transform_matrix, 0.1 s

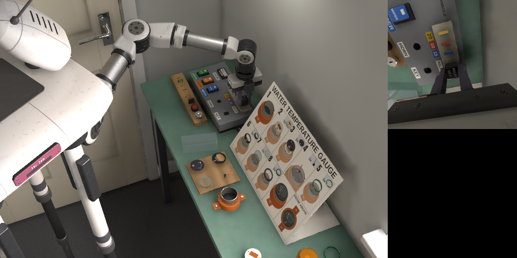R 790 -210 87, 0 -1 -100, 88 -48 0, 25. Base. Camera -347 -982 1514, 49 44 -76, 64 -77 -3
matrix: 0.482 0.876 -0.003 0.790 0.876 -0.482 -0.008 -0.210 -0.008 0.001 -1.000 0.087; gripper: 0.025
base: 0.000 0.000 0.000

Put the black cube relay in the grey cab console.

matrix: 0.483 0.876 -0.004 0.790 0.876 -0.483 -0.007 -0.210 -0.008 0.000 -1.000 0.083; gripper: 0.000
